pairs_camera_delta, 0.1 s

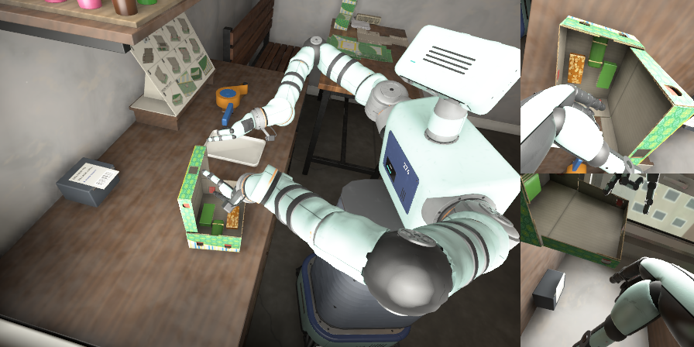R -128 -118 850, -91 9 40, -33 43 -84, 61, tips 13 -11 103, 12 89 104, 5 36 62. L -121 26 701, -84 -38 39, -12 -57 -81, 58, tips 13 8 104, 12 -87 104, 5 -36 62. Base. Camera 725, 8 -70 -71

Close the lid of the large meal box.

R: position x=-19 y=-8 z=+5 rotation rx=-6.0 ry=+6.5 rz=-0.7 grip=-1 thumb thumb_x=+0 thumb_y=+1 thumb_z=+0 index index_x=+0 index_y=+0 index_z=+0 middle middle_x=+0 middle_y=+1 middle_z=+0 | L: position x=+20 y=+0 z=+14 rotation rx=+6.7 ry=+1.9 rz=-6.0 grip=+3 thumb thumb_x=+0 thumb_y=+1 thumb_z=-1 index index_x=+1 index_y=-2 index_z=+0 middle middle_x=+0 middle_y=+0 middle_z=-1 | base forward=+0 left=+0 turn_left=+0.0
